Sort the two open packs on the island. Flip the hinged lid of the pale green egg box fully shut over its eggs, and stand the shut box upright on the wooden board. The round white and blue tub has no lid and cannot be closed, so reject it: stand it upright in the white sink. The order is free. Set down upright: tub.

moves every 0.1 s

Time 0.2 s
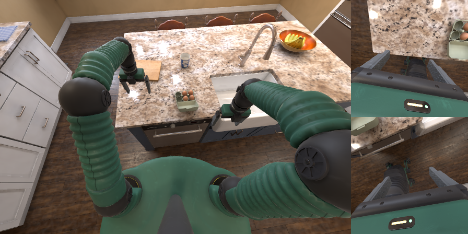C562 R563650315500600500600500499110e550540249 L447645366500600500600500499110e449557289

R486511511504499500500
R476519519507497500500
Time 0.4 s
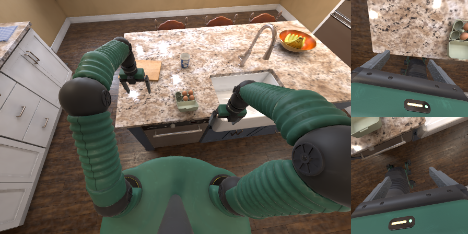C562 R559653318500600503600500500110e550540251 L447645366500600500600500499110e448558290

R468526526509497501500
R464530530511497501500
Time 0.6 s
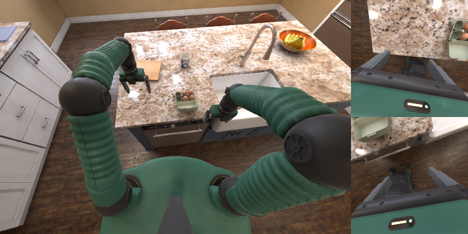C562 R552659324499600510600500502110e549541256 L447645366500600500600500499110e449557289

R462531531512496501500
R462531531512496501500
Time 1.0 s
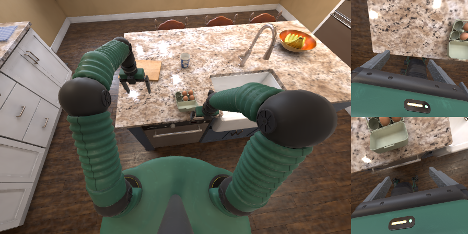C562 R537673338498597525600500508110e546545269 L447645365500600500600500499110e449557289

R463528529512497501500
R469524524510497501500
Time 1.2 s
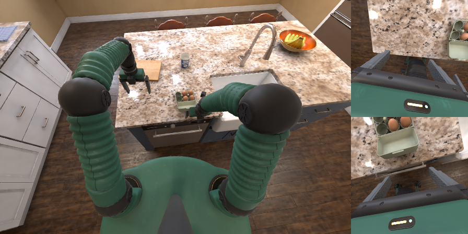C562 R530679344497595532600500510110e541549276 L447645365500600500600500499110e449557289

R477517518507497501500
R487509510505498501500
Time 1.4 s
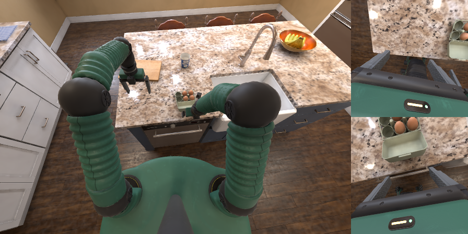C562 R526683347496593536599500512110e537552280 L447645365500600500600500499110e449557289

hold
R500499500
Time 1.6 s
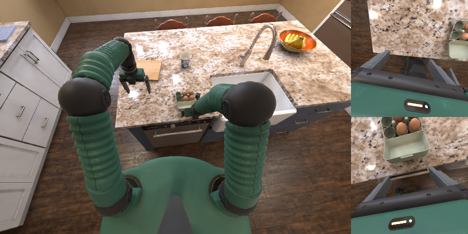C562 R525683348496593537599500512110e535553281 L447645365500600500600500499110e449557289

hold
hold
hold
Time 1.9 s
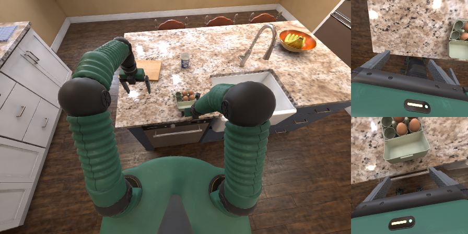C562 R525683348495593537599500512110e535553281 L447645365500600500600500499110e449557289

R501498499
R501497498
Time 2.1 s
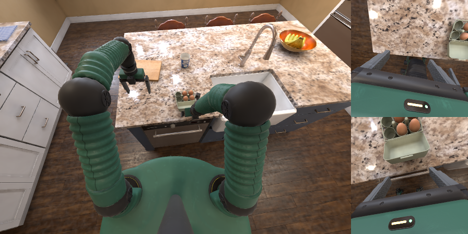C562 R525683348495593537599500512110e535553281 L447645365500600500600500499110e449557289

hold
hold
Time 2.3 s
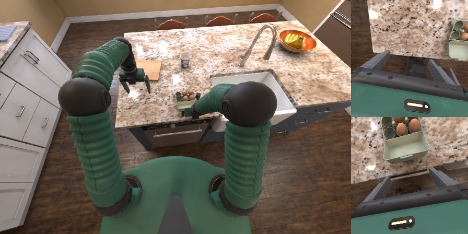C562 R525683348495593537599500512110e535553281 L447645365500600500600500499110e449557289

hold
R500500500500500500460 L501499499
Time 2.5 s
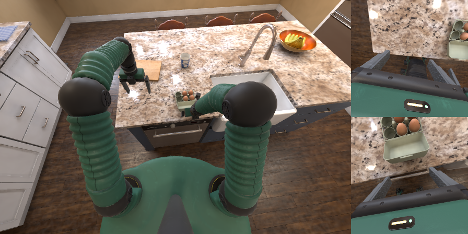C562 R525683348495593537599500512110e535553281 L447645365500600500600500499110e449557289

R500510504500500500460 L504501497502504499500
R500520509500500500460 L509504495503509497500
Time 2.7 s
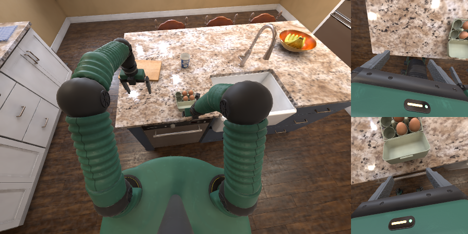C562 R525686349496593537599500512086e535554283 L448646365501600501600499495110e449557288

R499528513500500500460 L514506493504513496500
R498531515501500500467 L517508492505515495500
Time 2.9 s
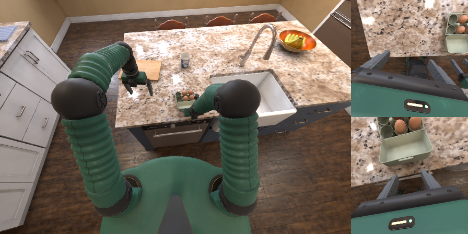C562 R525692352496593537599500512057e534559288 L451648364505600504599496485110e448555286

R498531515 L519509491505516494500
R499526514 L519509490506517494500
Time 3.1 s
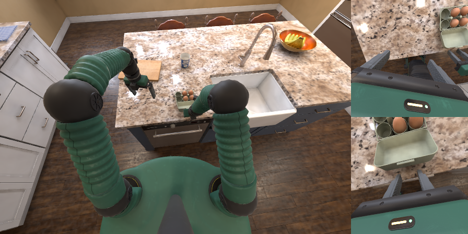C562 R524699356496593537599500512046e532565293 L455650362510599507596493473110e447553284

R499509515 L519509490506517494500
R498491515 L519509490506517494500
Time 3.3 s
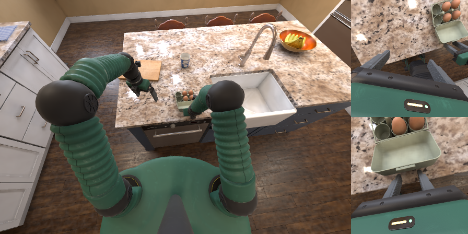C562 R524700359496593537599500512046e532568296 L459652360515598510591490460110e446552282

R498479513 L519509490506517495500
R498474511500500500500 L519508490506517495500
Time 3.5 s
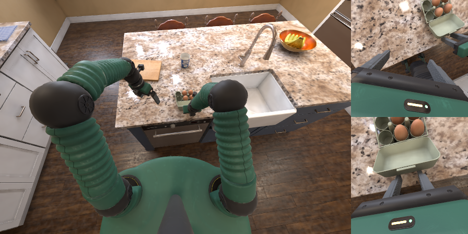C562 R524696362496593537599500512046e533567295 L463655358520597512585489448110e445551281

R498473513 L520508490505517494500
R498474516 L519509490505517494500
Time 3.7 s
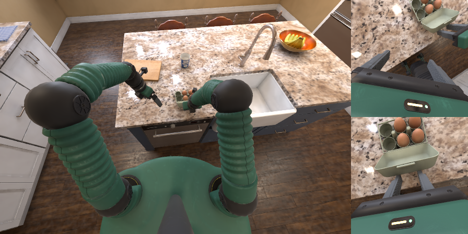C562 R523690365496593537599500512046e534564294 L467657356526596512577487438110e443551280

R498474521 L519510490506517494500
R497474525 L519510490506517494500
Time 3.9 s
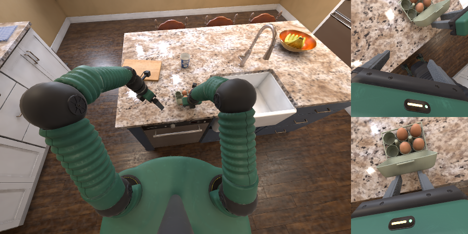C562 R523685370496593537599500512046e536563293 L471659354531594513568487428110e442551280

R497477529 L519509490506517494500
R496481532 L519508489506517494500
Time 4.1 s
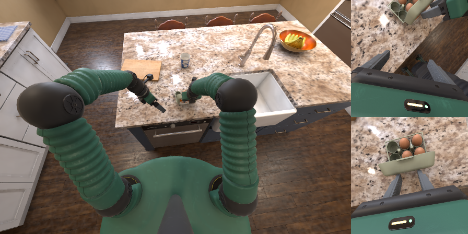C562 R522681376496593537599500512046e537564294 L475661352537592513558488419110e439552281

R495488535 L519509489505517494500
R495494536 L519509490505518494500
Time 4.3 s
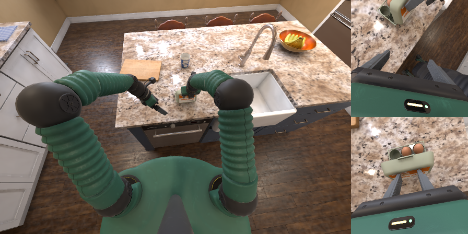C562 R521679384496593537599500512046e537567297 L479664350542590511547489412110e437553282

R495502536 L520509490506518494500
R496508536 L519509489506517494500
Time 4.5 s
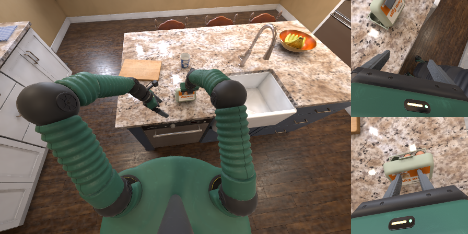C562 R520680392496593536599500512046e537572301 L483666348547588509534491406110e434555283

R496514532 L519509488506517494500
R497517527 L519508488505517494500
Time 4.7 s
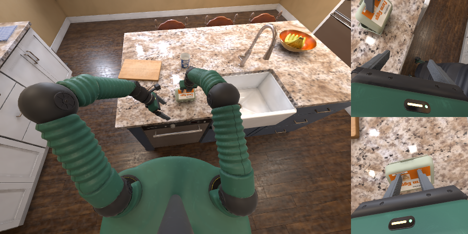C562 R519683399496593536599500512046e537580305 L487668345552585506522494403110e431557285

R498517520 L518508489505516494500
R499514514 L517507490505515495500
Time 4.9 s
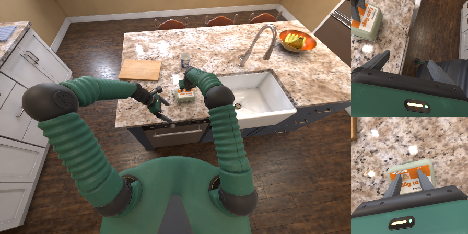C562 R519687403496593536599500512046e536587308 L491670343556583503510497401110e428560288

R499508508 L513506491504512496500
R500500503501500500540 L509503493503508497500
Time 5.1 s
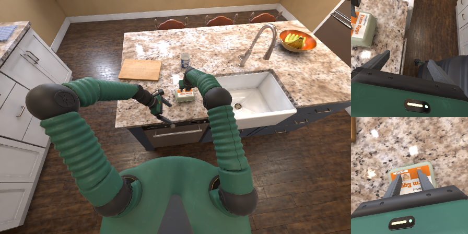C562 R519689404496593537599500512046e536590309 L493672342558581500502499400110e427563289

R501486497501500500540 L505501496502504498500
R501473491501500500540
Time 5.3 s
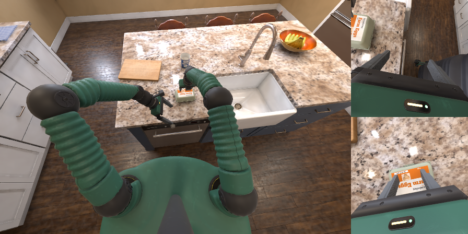C562 R519685404496593537599500512070e536589309 L494672341559581500499500400110e426564290

R502462486500500500540
R503458483500500500533
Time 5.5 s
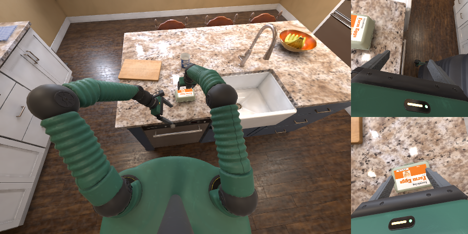C562 R519677401496593538599500512098e536582306 L494672342559581500499500400110e425564290

R503464485
R502475489
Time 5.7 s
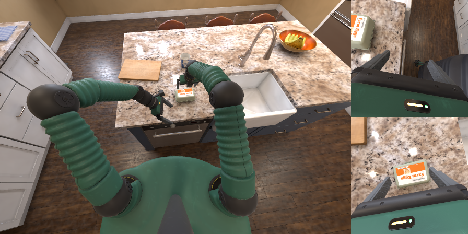C562 R519672399496592538599500512110e537575303 L494672342559581500499500400110e425564291

R501487495
R501495498
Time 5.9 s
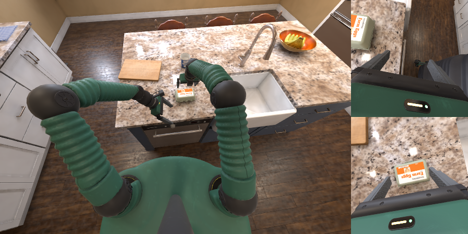C562 R519669398496592538599500512110e537573302 L494672342559581500499500400110e425564291

hold
hold
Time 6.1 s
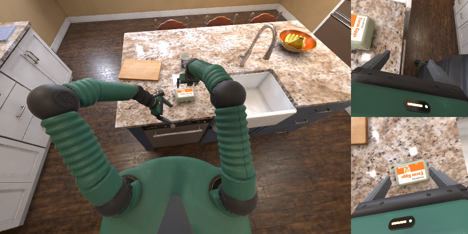C562 R519669398496593538599500512110e537573301 L494672342559581500499500400110e425564290

hold
hold
L501498497
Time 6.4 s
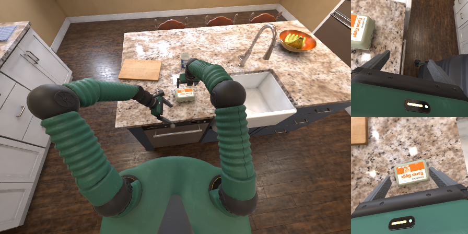C562 R519669398496593538599500512110e537573301 L494672342559581500499500400110e425564291

R501498498 L501497497
hold
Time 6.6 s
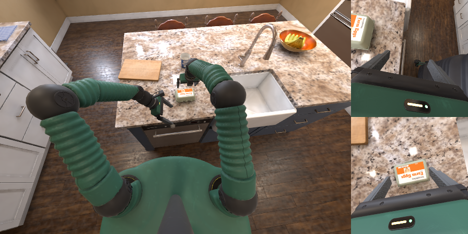C562 R519669398496593537599500512110e537573301 L494672341559581500499500400110e425564290

hold
hold
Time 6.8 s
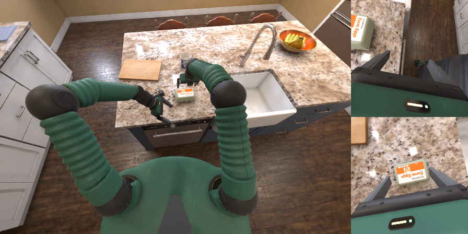C562 R519668397496593537599500512110e537573301 L494671341559581500499500400110e425563290

B502500501
B510498503
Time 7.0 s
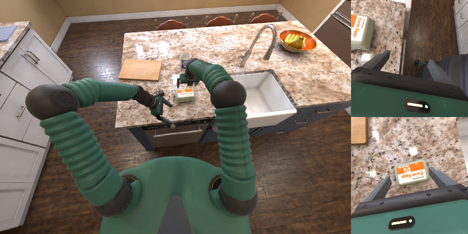C562 R519668398496593538599500512110e537573302 L494671342559581500499501400110e425564291

B522495507
B535492511
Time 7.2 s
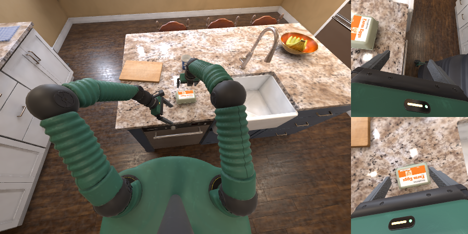C562 R520668399496592538599499512110e538574302 L494671343559581501500501400110e426564291

B546490513
B553489516
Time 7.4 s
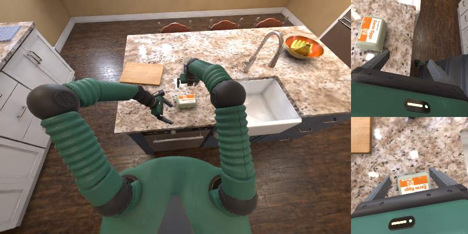C562 R520668398496593538599499512110e538574300 L495671342559581500500501400110e426564289

B558488518
B560488518
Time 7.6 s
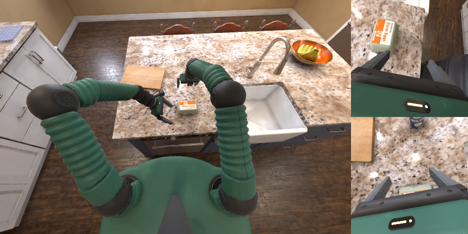C562 R519669398496593537599500512110e537574298 L494672341559581500499500400110e425564287

B558488517
B552489516
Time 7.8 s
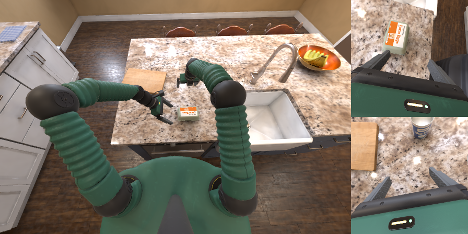C562 R519669397496593537599500512110e537573298 L494672341559581500499500400110e425563287

B544491513
B533494510
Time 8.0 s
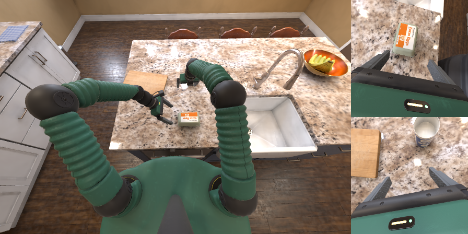C562 R519669397496593537599500512110e536573297 L494672340559581500499500400110e424563287

B521496507
hold
